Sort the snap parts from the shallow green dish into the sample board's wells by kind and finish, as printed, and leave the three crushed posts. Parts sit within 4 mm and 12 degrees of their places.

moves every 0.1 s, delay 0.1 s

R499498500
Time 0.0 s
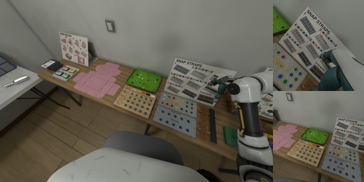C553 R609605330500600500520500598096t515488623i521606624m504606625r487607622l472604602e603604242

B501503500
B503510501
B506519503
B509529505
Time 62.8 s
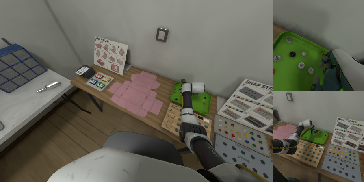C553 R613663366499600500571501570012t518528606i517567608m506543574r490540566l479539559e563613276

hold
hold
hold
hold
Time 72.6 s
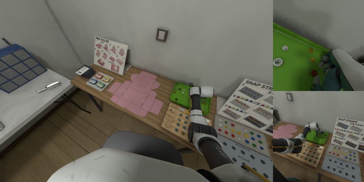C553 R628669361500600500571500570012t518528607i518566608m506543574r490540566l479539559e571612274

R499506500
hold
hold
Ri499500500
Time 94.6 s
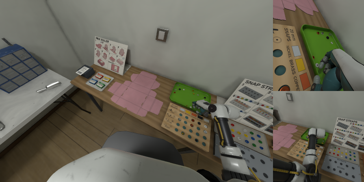C553 R612662328500600500474500597010t518529607i517565608m507543574r490540566l479539559e591616230

R498499513500480500500
R498499513500480500500
R498499513500480500500
R498500512500481500500
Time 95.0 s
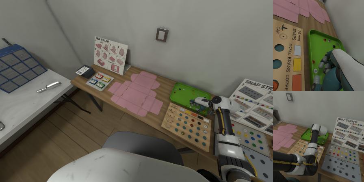C553 R612663334500600500448500586010t518529607i517565608m507543574r490540566l479539559e592614242

R498501510500483500500
R499502507500487500500
R499503505500490500500
R499502503500494500500
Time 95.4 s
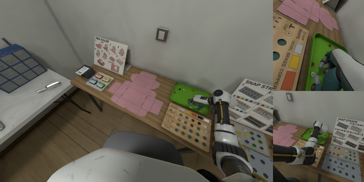C553 R611664338500600500431500572010t518529607i517565608m507543574r490540566l479539559e590612253

hold
hold
hold
R498504500
R498510500
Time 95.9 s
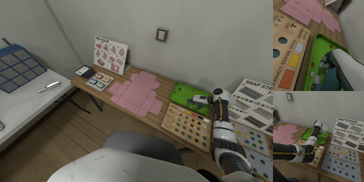C553 R611665338500600500428500569010t518529607i517565608m507543574r490540566l479539559e590611257

R498513500
R499512499
R499509500
R499506500
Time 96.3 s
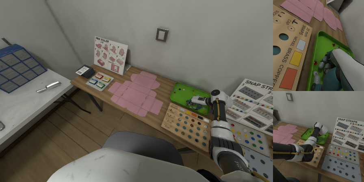C553 R611670338500600500428500569010t518529607i517565608m507543574r490540566l479539559e588611258

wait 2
R499499499
Ri500501500
hold
Rt500505500i501495500
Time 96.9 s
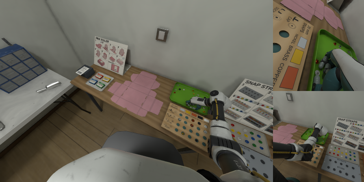C553 R611672339500600500428500569010t518529607i518565608m507543574r490540566l479539559e588611259

hold
hold
Rt500502500i500495500
hold
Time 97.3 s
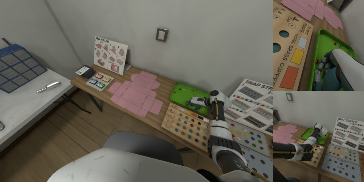C553 R611672339500600500428500569003t518533607i518560608m507543574r490540566l479539559e588611259

Rt499498500i500495500
Rt500500499i500499499
Rt500503498i500498498m500500498r500500498l500500498
Rt501505497i501498498m500500497r500500497l501500497
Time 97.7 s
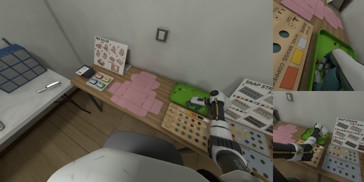C553 R611672339500600500428500569003t517532607i518557608m507543574r490540566l479539559e588611259

R499498499t501505498i501496499m500500497
Rm500500497r500500497l501501498
Rt500504498i501495498m500500497r500500497l501500498
Rm500500497l500500498
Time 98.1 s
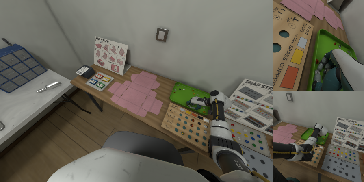C553 R611672339500600500428500569002t518533606i519558608m507543570r490540562l479540556e588611259

R499497499m500500497r500500497l500500498
R499489499
R499480498501501500500m500500497r500501497l500501498
R499475492501506499500
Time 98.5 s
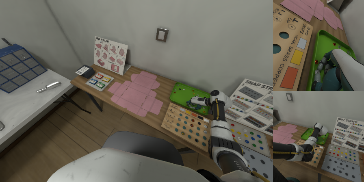C553 R611670338500600500428500570002t518533606i519558608m507543567r490540559l479540554e588611258

R499478485500512499500
R498485479500516500500m500501498r499501499l500501498
R498492476500518501500
R498497475500519501500
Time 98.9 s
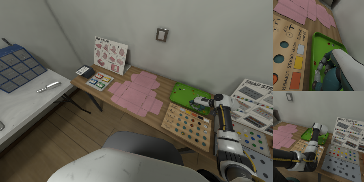C553 R611663332501600500441500581003t518533606i519558608m507544564r490541557l478541552e592613245

R498498475500520500500m500501499r500501499
R497498475500520500500
R497499475500520500500
R497499475500520500500
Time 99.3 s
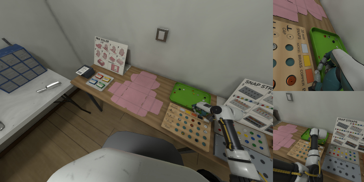C553 R611662322500600500466500594003t518533606i519558608m507545563r490542556l478542551e595613227

R498499475500520500500
R498499475500520500500
R497499475500520500500
R497499476500520500500
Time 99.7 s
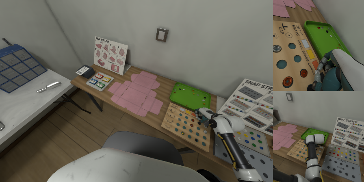C553 R610662312500600501494499600003t518533606i519558608m507545563r490542556l478542551e597609211

R497499475500520500500
R498499475499520500500
R498500475499520500500
R498500476500520500500
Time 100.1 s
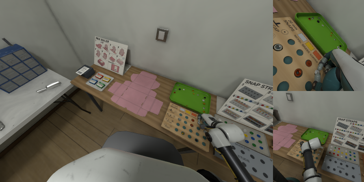C553 R609662302500600500522500597003t518533606i519558608m507545563r490542556l478542551e597605199

R497500476500520500500
R497499476500520500500
R497499476500520500500
R497499476499520500500
